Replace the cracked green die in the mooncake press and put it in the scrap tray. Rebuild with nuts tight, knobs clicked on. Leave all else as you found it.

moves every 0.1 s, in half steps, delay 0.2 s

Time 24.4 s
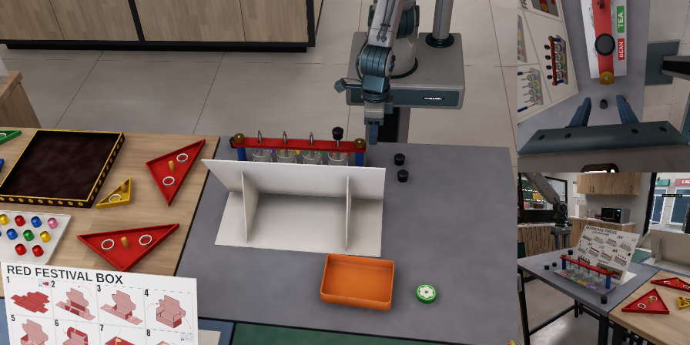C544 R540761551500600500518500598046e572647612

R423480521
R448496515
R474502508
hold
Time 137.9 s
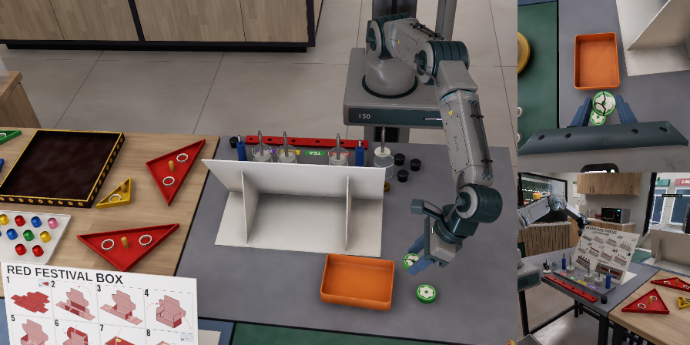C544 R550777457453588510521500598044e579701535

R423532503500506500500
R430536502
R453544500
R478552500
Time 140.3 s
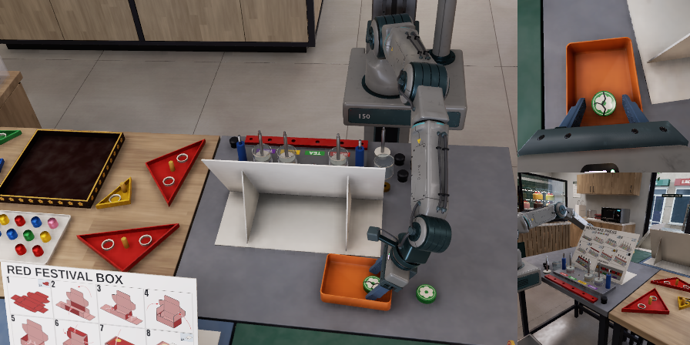C544 R532794457453588511524500597067e570710531

R521456492500472491500
R532472489501452485500
R536486486501438480500
R544496483502428477500
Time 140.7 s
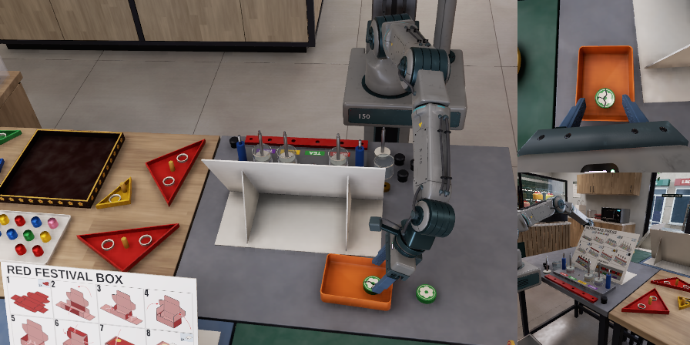C544 R536785455458591502504499600067e570699535

R555498482505424476500
R561496483509424477500
R563496484512426479500
R561498487516426481500
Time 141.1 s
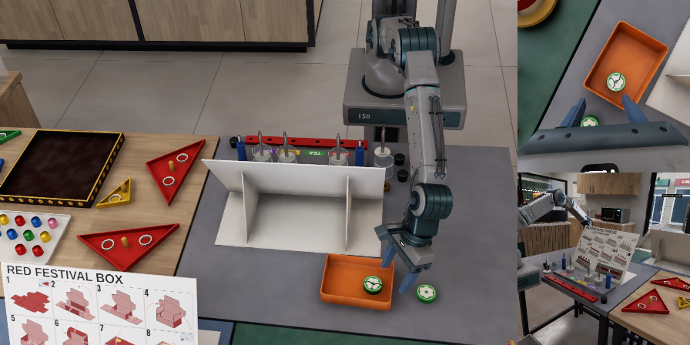C544 R547784452476596487451500587067e564691538

R558498490518424482500
R548500492518426484500
R538504494519430489500
R532512498515444492500
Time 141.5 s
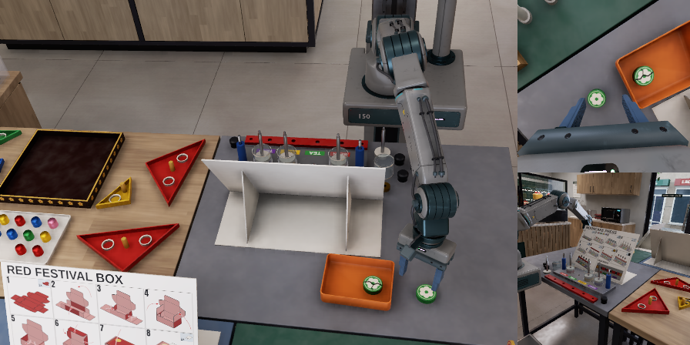C544 R559784449495600492412499548067e558697536

R528516498512462494500
R516512499505480498500
hold
R500498500500500500500
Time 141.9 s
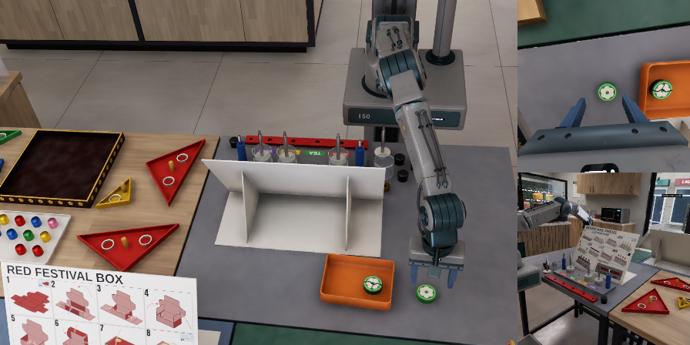C544 R565786449500600500402500519067e558705533

R500498500
hold
hold
hold
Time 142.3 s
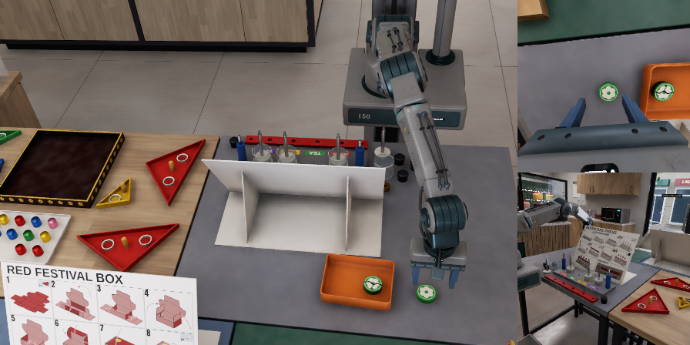C544 R565786449500600500402500519067e558705533

R496514500
R490530502
R488540503
R488542503
R492536503
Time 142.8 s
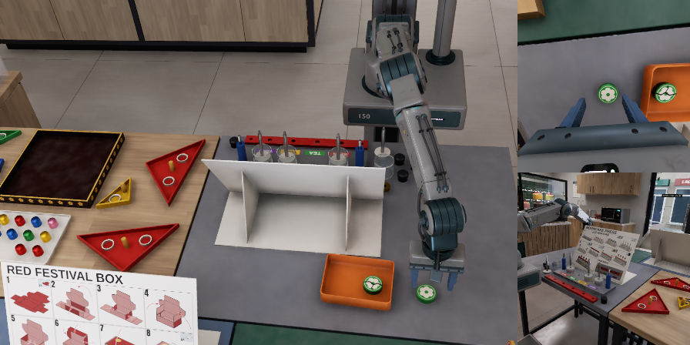C544 R564790449500600500402500519067e557708532

R497526501
R500512500
hold
hold
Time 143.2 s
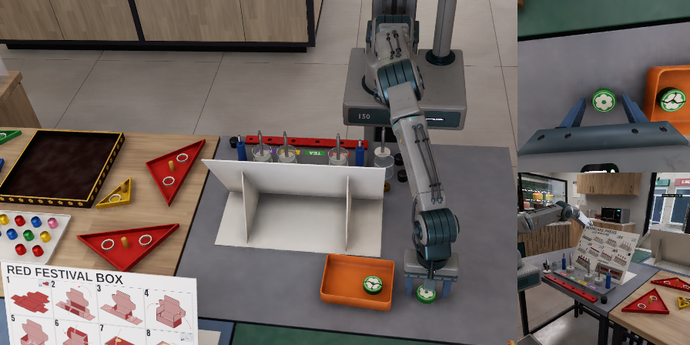C544 R562797449500600500402500519067e557710531

R500500500500500500460
R500500500500500500460
R500500500500500500460
R500500500500500500490
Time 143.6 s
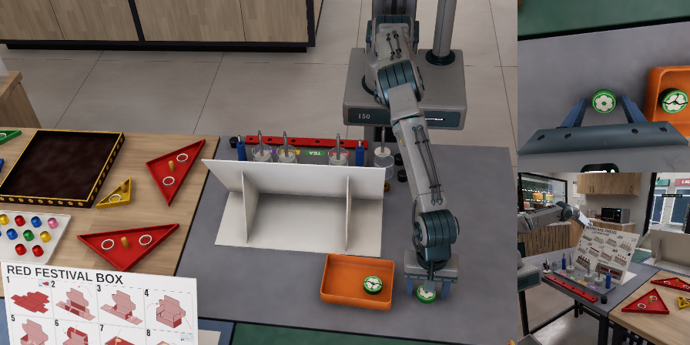C544 R562797449500600500402500519044e557710531

R500500500500500500490
R499500502500500500490
hold
R500500500
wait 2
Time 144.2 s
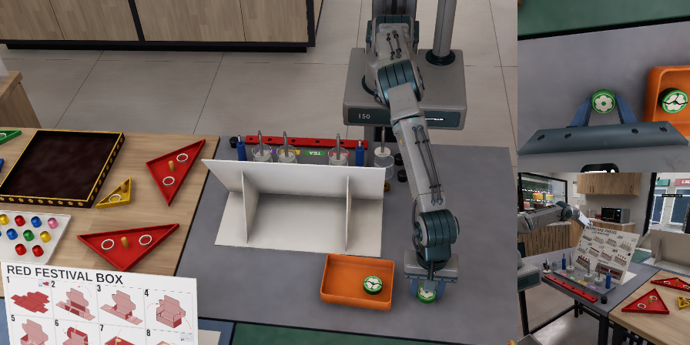C544 R562797449500600500402500519044e557710532

hold
R502476505
R505454513500498500500e489460513
R514442536500484500500
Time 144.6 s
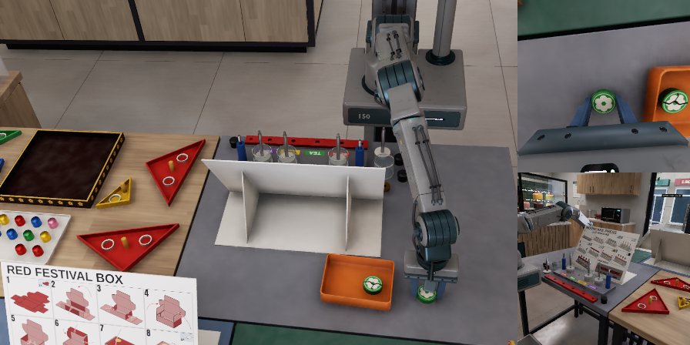C544 R562796449500600500402500519044e557709532

R523448558500468500500
R532458577501458498500
R535472590501452498500
R530480594501450498500
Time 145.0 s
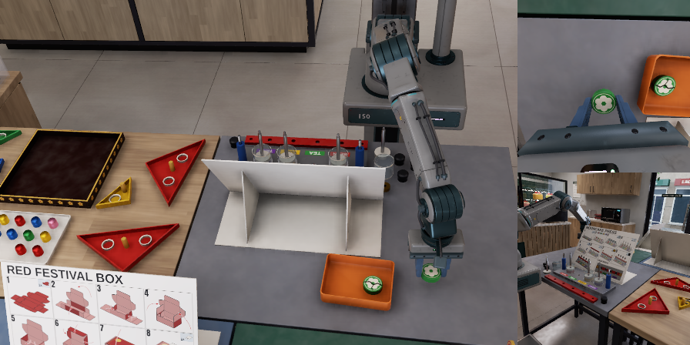C544 R567785461500600499400500499044e554691539

R527480597502448501500
R522478599502444501500
R517478599501442498500
R508478599501442498500e472446558
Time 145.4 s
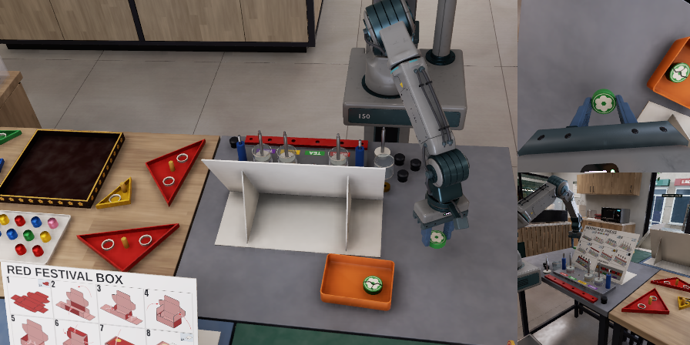C544 R573781481500600500408499460044e551675551

R504480599501440498500
R497480598501440498500
R493480594500444500500
R492484576502454501500
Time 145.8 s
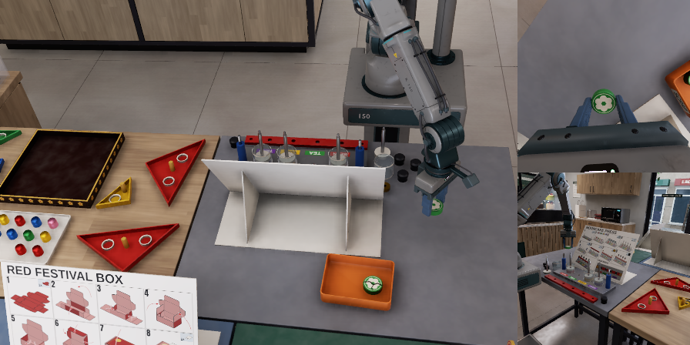C544 R574777503500600499434500424044e546663564

R494490555502468501500
R496496527503484499500
R498498508
R500500500500500500500
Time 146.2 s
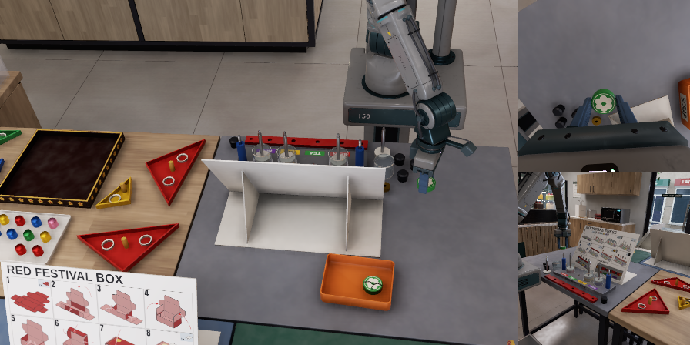C544 R573775515500600500455500411044e544658573

hold
hold
B499500500
B490500500
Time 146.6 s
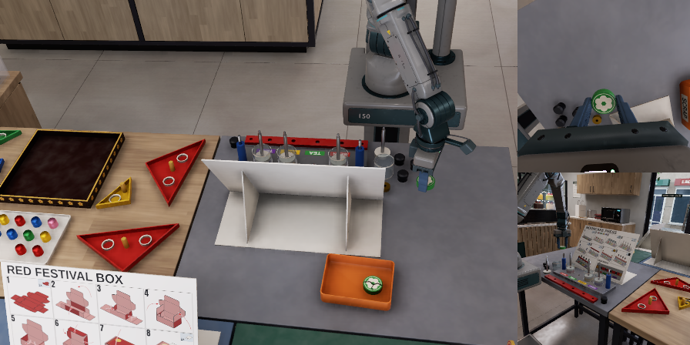C544 R573775515500600500455500410044e544658573

B476500500
B461500500
B453500500
B453500500
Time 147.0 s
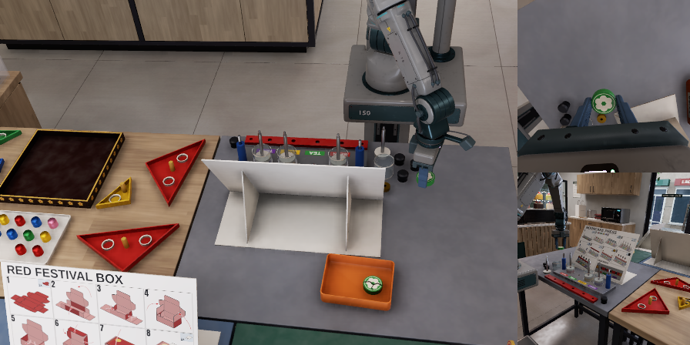C544 R575775524500600500455500410044e546658582

B462500500
B478500500
hold
hold
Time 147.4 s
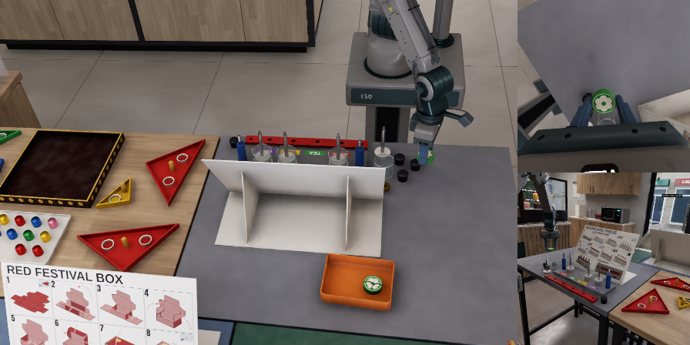C544 R578774541500600500455500410044e549657598

hold
hold
hold
hold
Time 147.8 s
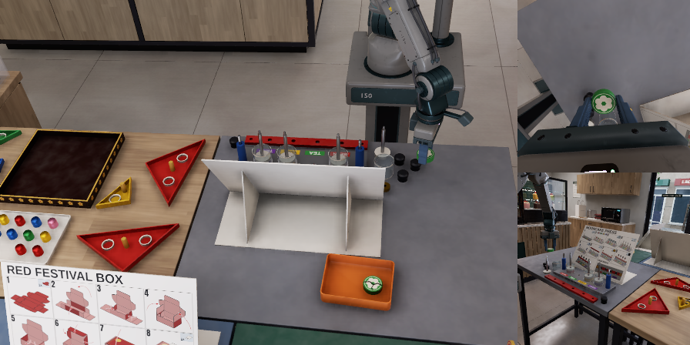C544 R578775540500600500455500410044e549658597

R497474501500498500500
R492446503
R472426507500496500500
R447426513501494498500
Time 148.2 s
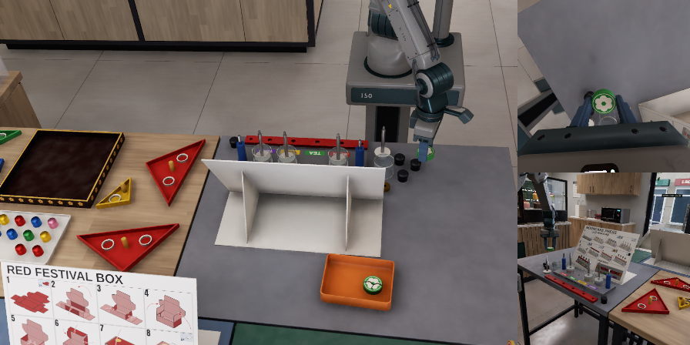C544 R577769540500600500456500410044e549655601

R422446520501490498500
R406470526500488500500
R398490529500490500500
R396498528500492500500
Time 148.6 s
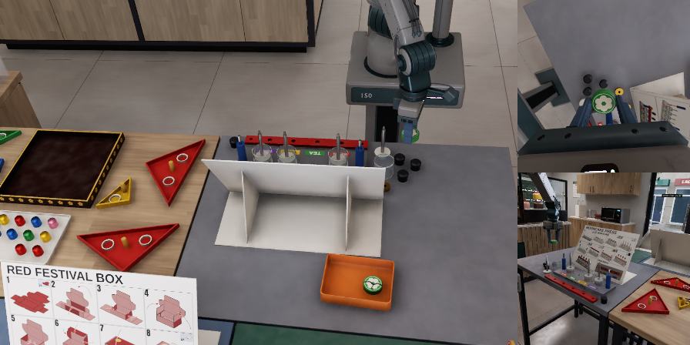C544 R562758544500600500462500407044e546650614

R394500527500492500500
R394500527500492500500
R396502528499492502500e464506529
R396502528499492502500e463508527
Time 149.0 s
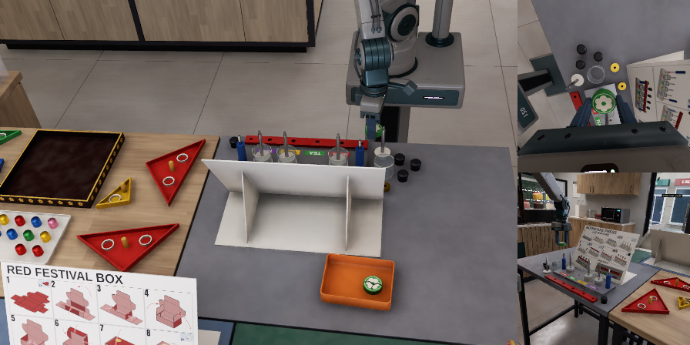C544 R539757550501600500468500405044e540649622

R396504528500492500500
R398514529500492500500
R408536525500490500500
R423560521499490502500
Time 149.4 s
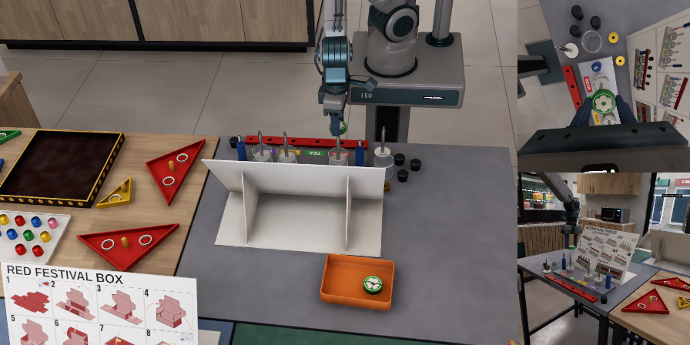C544 R517759556501600500474500403044e532652627

R449584513501492503500
R477596507501492503500
R495584502500494500500
R500560500500496500500
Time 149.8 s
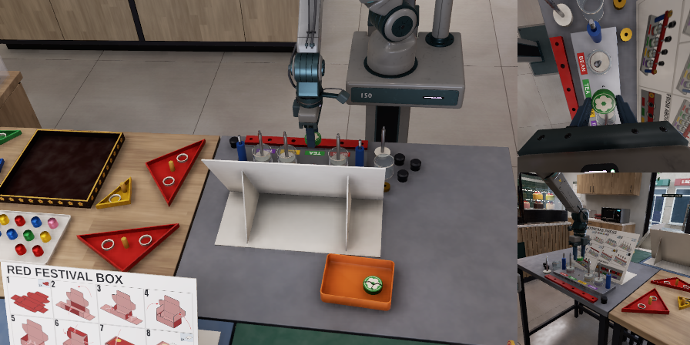C544 R505775559500600501481501402044e520660623

R500530500
hold
hold
hold
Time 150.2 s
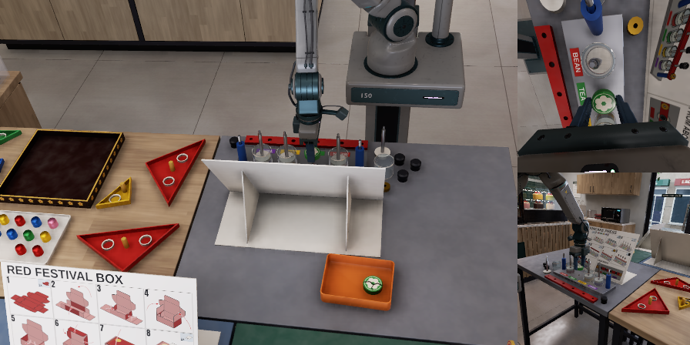C544 R505783559500600501483501402044e517663620

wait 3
R499512502
R501526503
R501532503
R501528503
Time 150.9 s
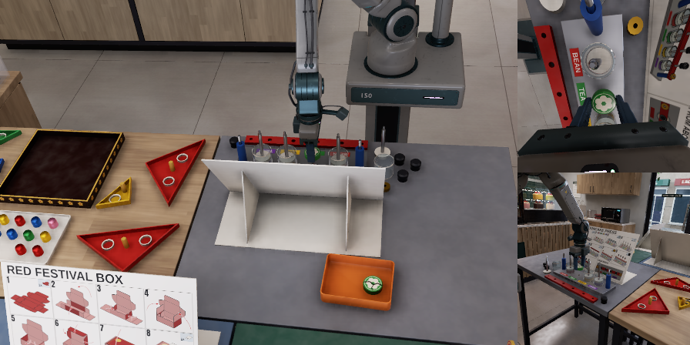C544 R505785559500600500483500402044e516664618

R500524500
R500524500
R500520500
R502516501
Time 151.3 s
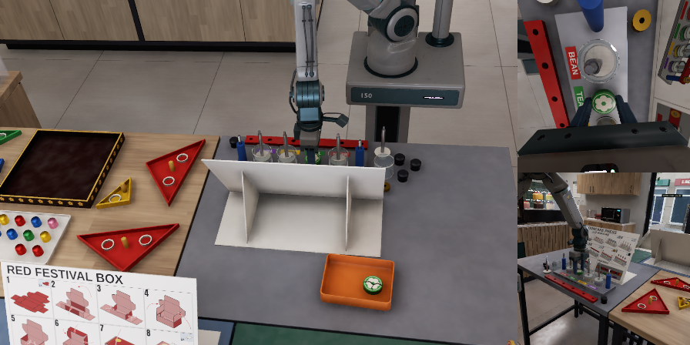C544 R505791560500600500483501402044e514667616

hold
R502508501500500500500
hold
hold
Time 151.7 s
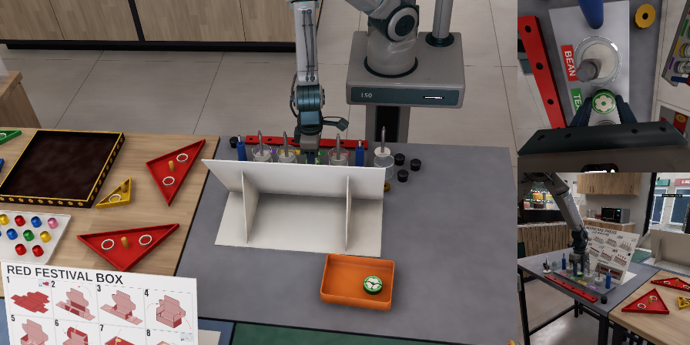C544 R505793560500600500483500402044e514668615

R500500500500500500500
hold
hold
hold
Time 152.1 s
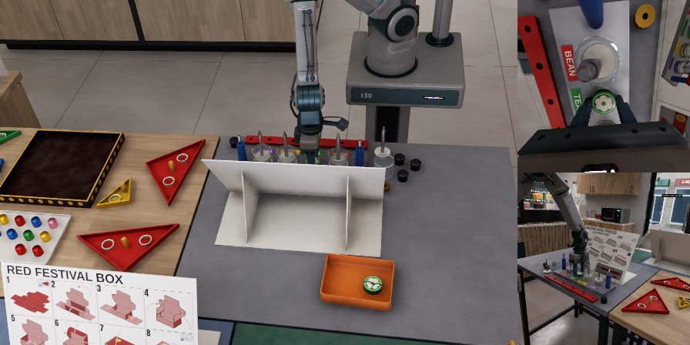C544 R505793560500600500483500402044e514668615

R500500500500500500528
hold
hold
hold
hold
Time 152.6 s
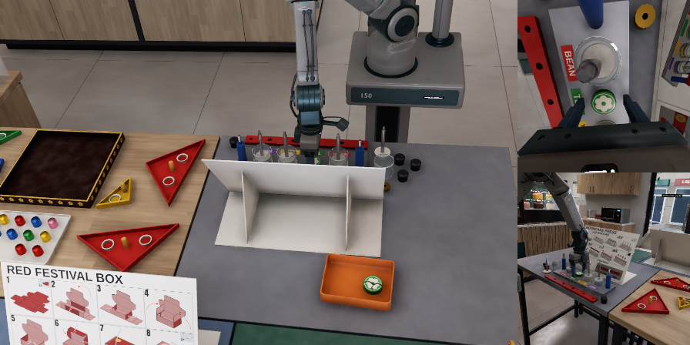C544 R505793559500600500483500402072e514668615

hold
R500480500
R504458500501500498500
R519436498
R538428494
R563440488
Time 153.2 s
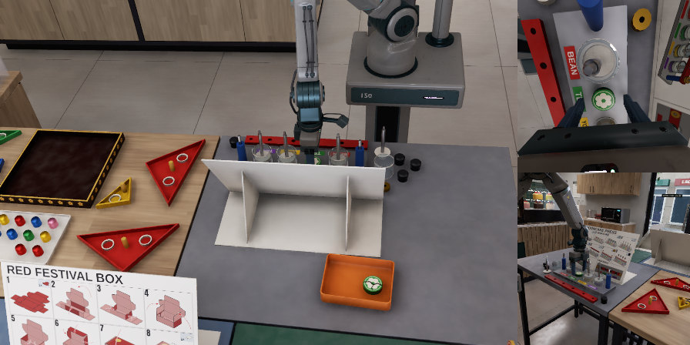C544 R506787559500600500482500402072e517663619

R585460485
R595482483
R596496484
R599504483
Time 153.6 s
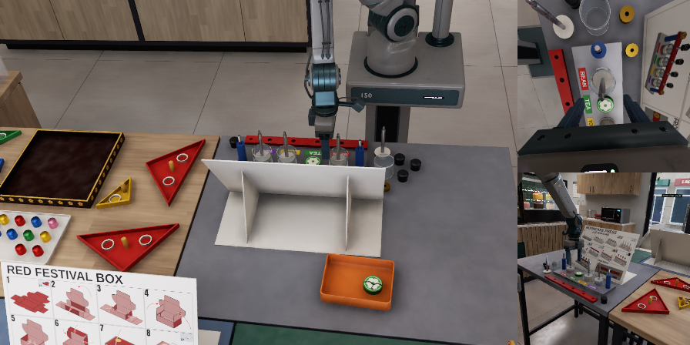C544 R520776557500600500483500402072e528656619

R599506483
R596512484
R587522486
R560532491
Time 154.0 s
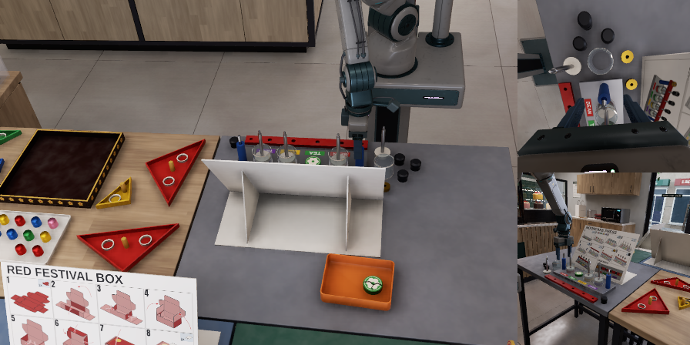C544 R542777553500600500483500402072e536655612

R533534496
R514522498500500500500
hold
hold
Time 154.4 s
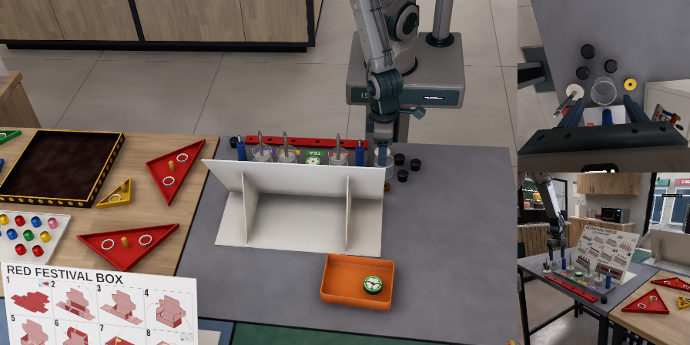C544 R553783552500600500483500402072e539657605

hold
hold
hold
R499520502e489512486
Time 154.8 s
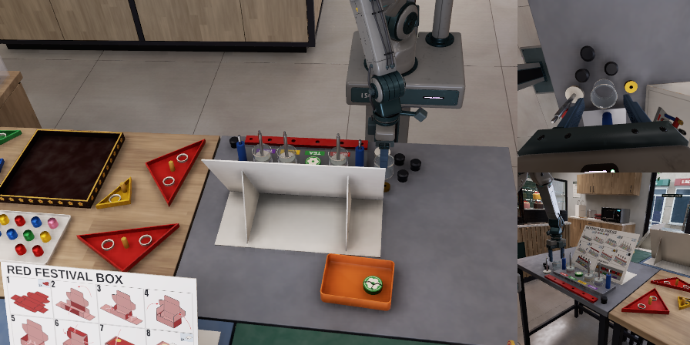C544 R553783551500600500483500402072e539657605

R501540503
R502544501
R500534500
R499518502
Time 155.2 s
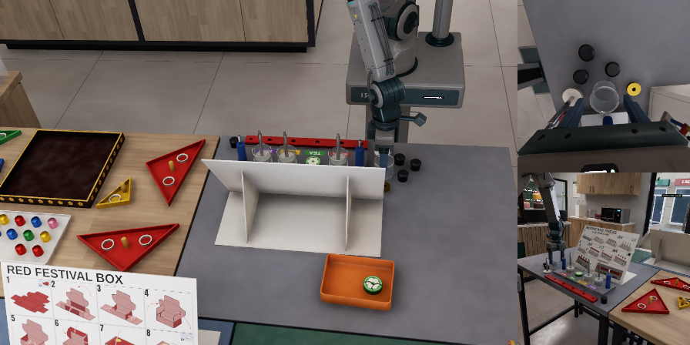C544 R553790552500600500483500402072e537660600

hold
R500500500
hold
R500500500500500500460
R500500500500500500460
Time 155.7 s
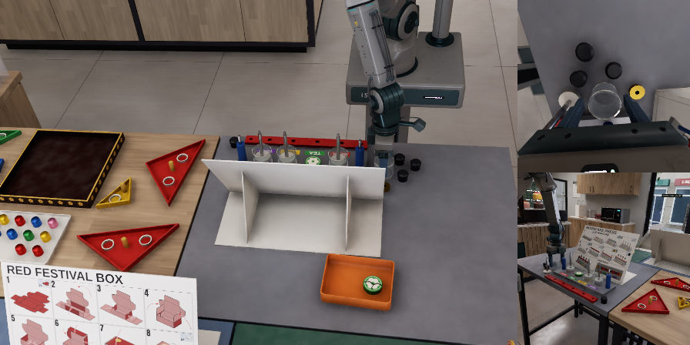C544 R553792552500600500483500402072e537662598

R500500500500500500460
R500500500500500500490
R500500500500500500490
R500500500500500500490
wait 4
R500474500
R498446499
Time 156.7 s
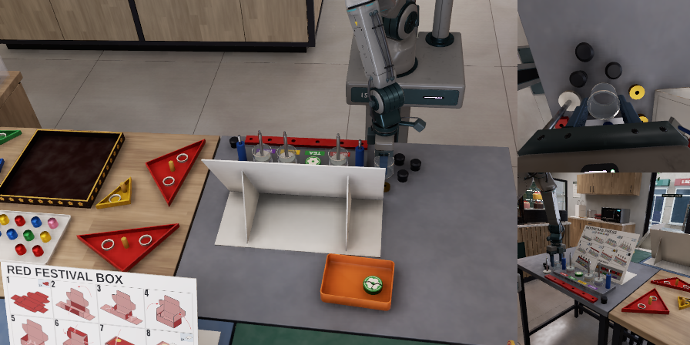C544 R553792552500600500483500402052e537662598

R496416500
R493400501
R486394502
R479394503
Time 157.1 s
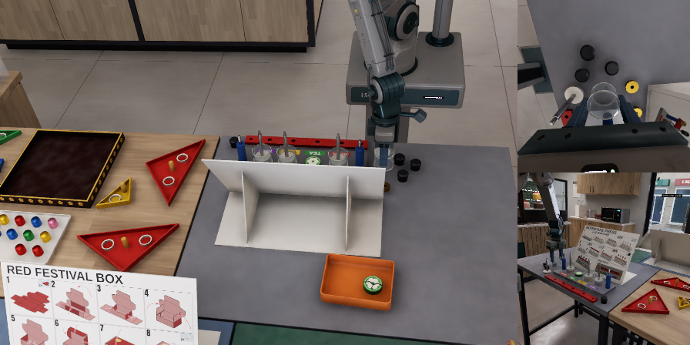C544 R552779552500600500483500402052e539654610

R465398503
R453404506
R433420510
R416438513
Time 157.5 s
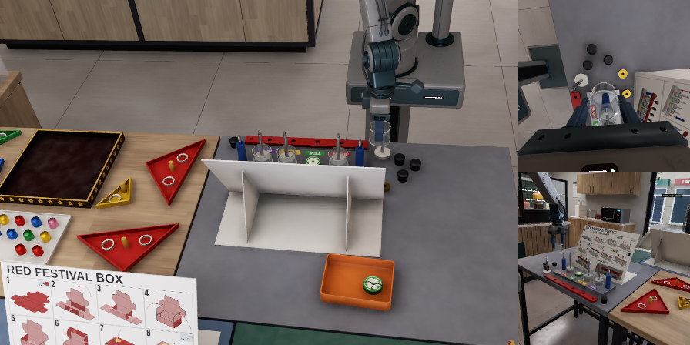C544 R547757553500600500482500402052e546646625

R402466515
R397494517500500500500
R398522518
R404542516e434526499
